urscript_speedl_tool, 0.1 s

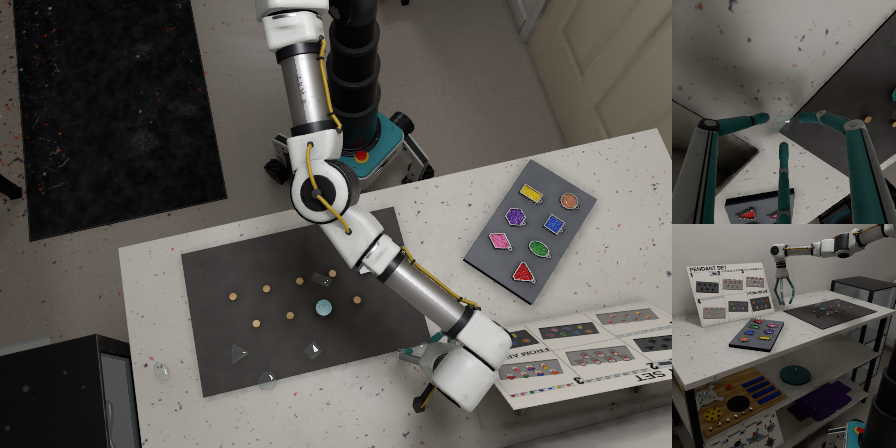R 178 1198 104, -5 97 23, -42 -22 88, 51, tips 0 -32 200, 27 16 199, -28 16 200. Base. Camera 1242, -1 95 31, 100 1 0

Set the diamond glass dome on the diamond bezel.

speedl(in_tool([-0.002, 0.006, 0.038, 0.09, 0.01, -0.05]), a=5)
rq_move(181)
set_thumb([0.000, 0.000, 0.000])
set_index([0.000, 0.000, 0.000])
set_middle([0.000, 0.000, 0.000])
set_base([0.000, 0.000, 0.00])
